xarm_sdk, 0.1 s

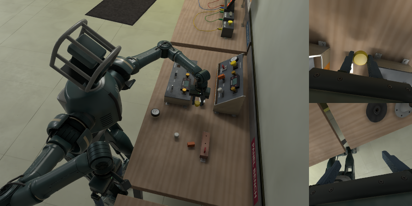R 328 -348 324, 1 0 -100, 0 -100 0, 110. L 447 384 67, -1 0 -100, -98 -17 1, 35. Base. Camera 595 -599 1107, -27 62 -73, 92 40 0
right.set_servo_cartesian([327.9, -348.4, 323.7, 179.9, -0.4, 0.0])
right.set_gripper_position(850)
left.set_servo_cartesian([447.3, 384.1, 67.0, 179.6, 0.1, -80.0])
left.set_gripper_position(274)
base.move(0.0, 0.0, 0.0)

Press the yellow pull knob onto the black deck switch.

right.set_servo_cartesian([327.8, -348.1, 323.8, 179.8, -0.4, 0.0])
left.set_servo_cartesian([426.3, 427.3, 84.0, 179.5, 0.1, -80.0])
left.set_gripper_position(197)
